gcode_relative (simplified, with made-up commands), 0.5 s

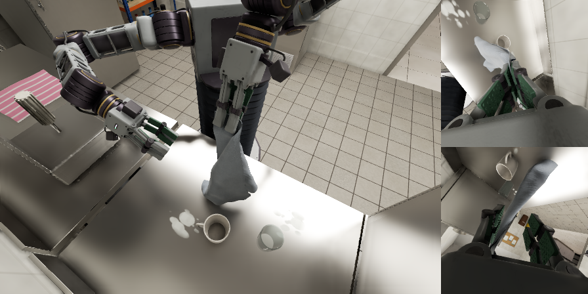R 512 -329 269, 52 69 -51, -85 45 -26, 50. L 582 -178 398, 33 -35 -87, 59 -64 48, 2. Camera 847 -264 705, -55 15 -82, 24 97 2

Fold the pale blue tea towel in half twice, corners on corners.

T1 G91 G1 X-11.8 Y21.6 Z11.8 A14.0 B5.7 C-6.1 S48.8
T2 G91 G1 X10.5 Y12.5 Z44.7 A-2.2 B-1.6 C5.7 S0.0
